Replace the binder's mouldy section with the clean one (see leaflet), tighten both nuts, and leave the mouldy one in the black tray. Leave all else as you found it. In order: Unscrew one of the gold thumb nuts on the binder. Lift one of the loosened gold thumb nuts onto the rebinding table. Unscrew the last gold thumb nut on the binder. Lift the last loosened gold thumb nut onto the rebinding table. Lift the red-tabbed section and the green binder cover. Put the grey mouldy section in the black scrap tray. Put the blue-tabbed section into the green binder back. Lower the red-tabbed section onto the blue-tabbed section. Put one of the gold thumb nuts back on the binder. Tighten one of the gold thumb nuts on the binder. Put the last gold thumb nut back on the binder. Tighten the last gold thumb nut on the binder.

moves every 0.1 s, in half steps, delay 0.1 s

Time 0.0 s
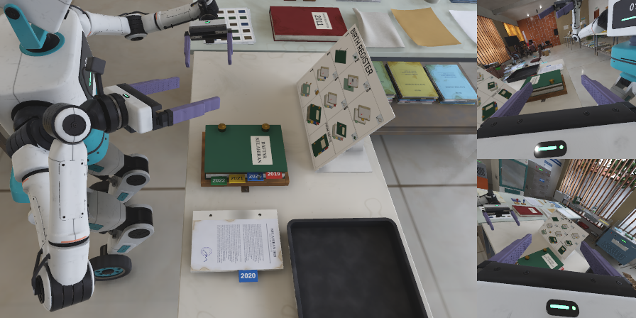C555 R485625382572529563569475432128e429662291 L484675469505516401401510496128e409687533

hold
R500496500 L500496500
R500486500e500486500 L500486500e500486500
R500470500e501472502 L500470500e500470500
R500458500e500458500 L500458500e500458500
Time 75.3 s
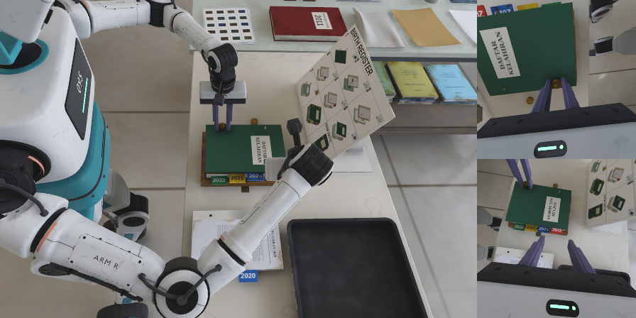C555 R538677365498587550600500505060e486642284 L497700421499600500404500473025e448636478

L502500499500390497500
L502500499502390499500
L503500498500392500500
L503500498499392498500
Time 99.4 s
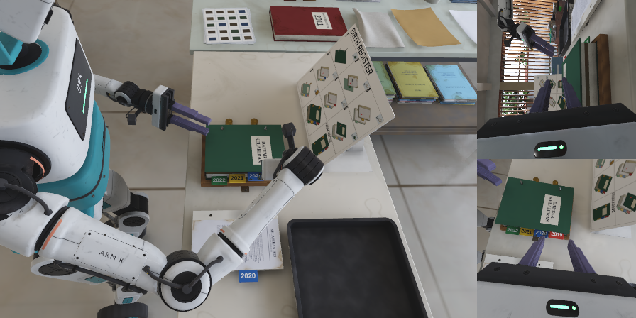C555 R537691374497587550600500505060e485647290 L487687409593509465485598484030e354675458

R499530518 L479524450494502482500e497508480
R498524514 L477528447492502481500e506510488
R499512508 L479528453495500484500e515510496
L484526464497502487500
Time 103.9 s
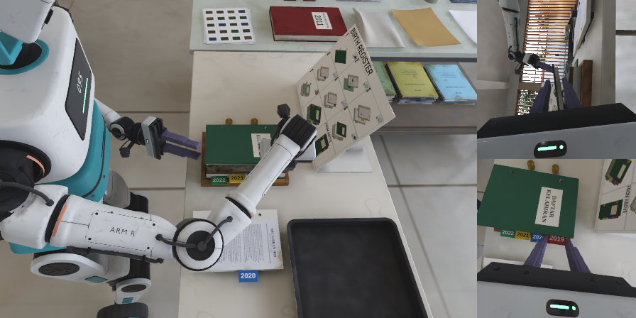C555 R537694380499595531600500505048e489642304 L481697396593491463501598479030e357678455

hold
L502500499
L512500496e515506506
L521500491e525512506
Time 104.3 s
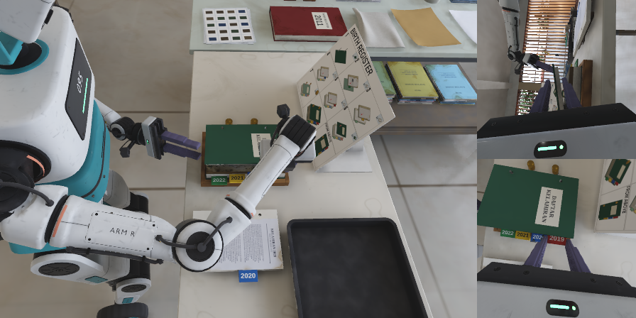C555 R537694380499595531600500505048e489642303 L481697395593491463501598479030e357678455

L523498490e524512502
L521498491e519512498
L519498492e516510495
L521496491e516510495
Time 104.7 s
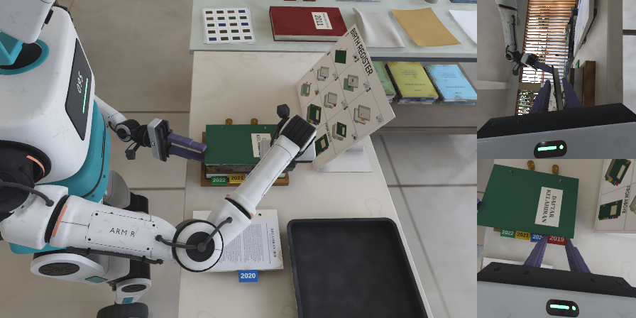C555 R537694380499595531600500505048e489642303 L486697393593491463501598479030e362681455

L525494490e521512494
L531492488e525516493
L539492485
L545494483
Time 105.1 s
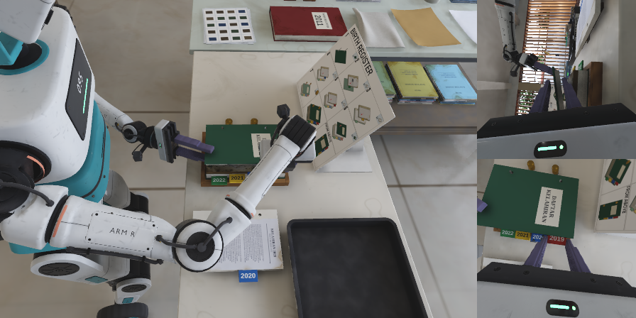C555 R537694380499595531600500505048e489642303 L492695391593491463501598479030e366684454

L549494482
L546496481501500502489
L529500488
L508506497
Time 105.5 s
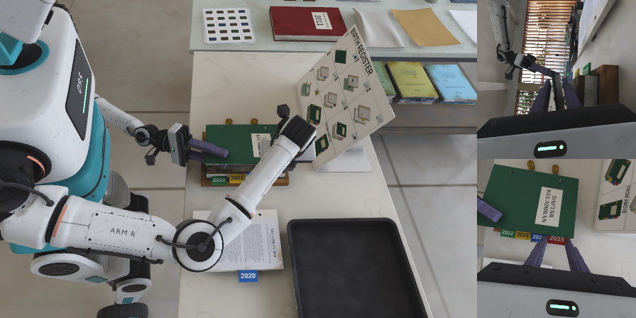C555 R537694380499595531600500505048e489642303 L502694387593491463501598479030e374689447

hold
hold
L499500498
L499500498500500500481
L500500500
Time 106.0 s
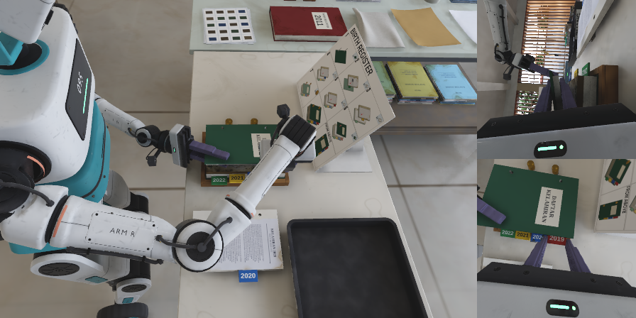C555 R537694380499595531600500505048e489642303 L503695387593492463501598479019e375689447

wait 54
R500500500500500500512
hold
hold
hold
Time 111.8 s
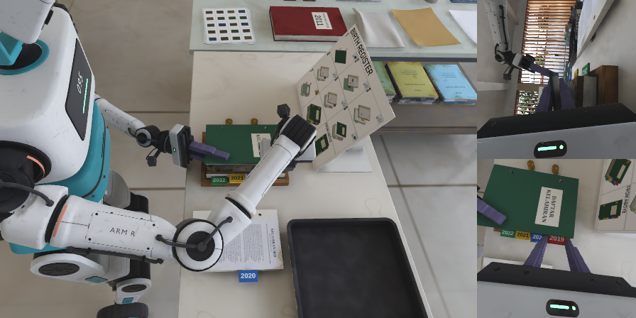C555 R537694380498595531600500505048e489642304 L503695387593492463501598479016e375689447

hold
R500500500
R499498493 L500500500
R500496480 L502502499504500499500
R502496470 L500504497507500499500
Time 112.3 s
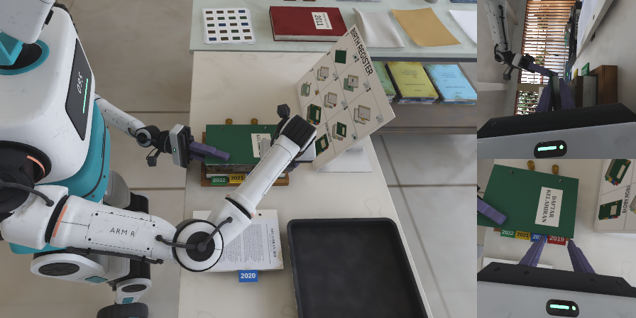C555 R537693379499595531600500505060e489642302 L503695387593492463501598480016e375689447

R503496468 L500502497510500500500
R500496467 L500502497514500499500
R498496468 L500500497516500498500
R502496476 L500500497516500498500
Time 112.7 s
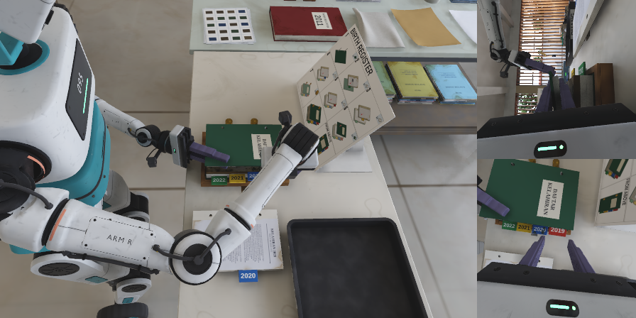C555 R538693373499595531600500505060e489642297 L503697386593496463499599486016e374689445

R501498489 L500500497517500499500
L500494500516500498500
L500484500510500497500
L500476503506500498500
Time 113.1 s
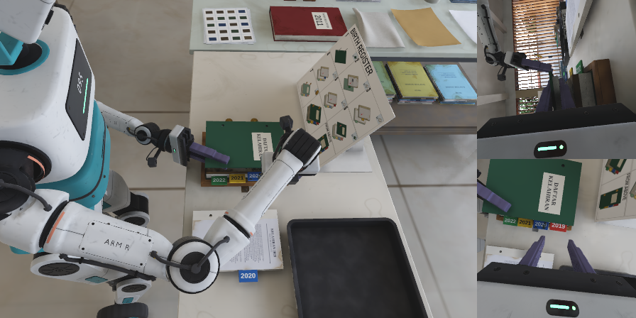C555 R538692370499595531600500505060e488642295 L503697386593501462499600498016e371690440

L499466506
L498468524
L497480551502500496500
R494502505 L497490574
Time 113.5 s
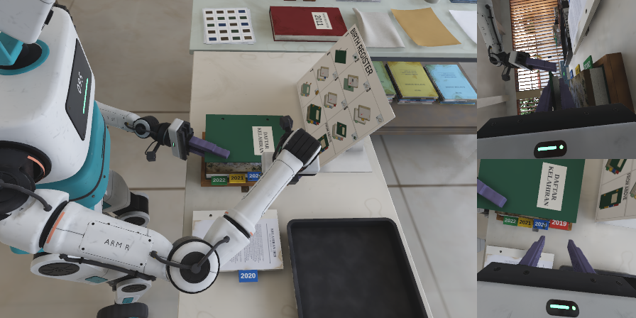C555 R538692370498595531600500505060e488642295 L502691390593502462498600499016e369688443

R480508513497500500500 L497494586
R469512519 L496498592
R466514521497500500500 L496498592
R466514521496500501500e496516511 L496498592
